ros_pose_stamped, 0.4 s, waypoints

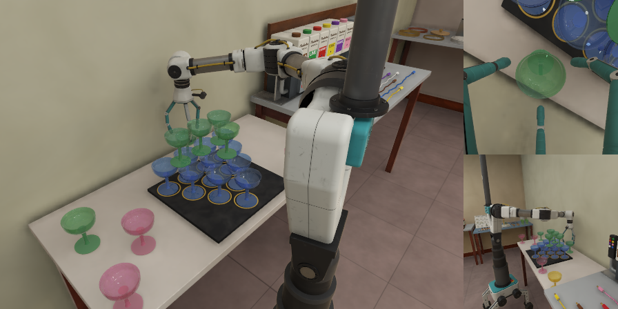R 654 -438 127, 0 0 -100, 20 98 0, 114, tips 0 -64 199, 55 32 199, -55 31 200. Base. Camera -44 501 771, 38 -74 -55, -89 -46 0
pose: {position: {x: 0.6544, y: -0.4379, z: 0.1274}, orientation: {x: -0.101, y: -0.995, z: -0.001, w: 0.001}}
gripper: {position: 0.1140}
thumb: {thumb_x: 0.0000, thumb_y: -0.0638, thumb_z: 0.1992}
index: {index_x: 0.0548, index_y: 0.0318, index_z: 0.1994}
middle: {middle_x: -0.0547, middle_y: 0.0314, middle_z: 0.1995}
base: {forward: 0.0000, left: 0.0000, turn_left: 0.000}

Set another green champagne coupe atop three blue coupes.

pose: {position: {x: 0.6547, y: -0.4380, z: 0.1123}, orientation: {x: -0.101, y: -0.995, z: -0.002, w: 0.000}}
gripper: {position: 0.1147}
thumb: {thumb_x: 0.0000, thumb_y: -0.0640, thumb_z: 0.1991}
index: {index_x: 0.0551, index_y: 0.0321, index_z: 0.1994}
middle: {middle_x: -0.0550, middle_y: 0.0315, middle_z: 0.1994}
base: {forward: 0.0000, left: 0.0002, turn_left: 0.000}
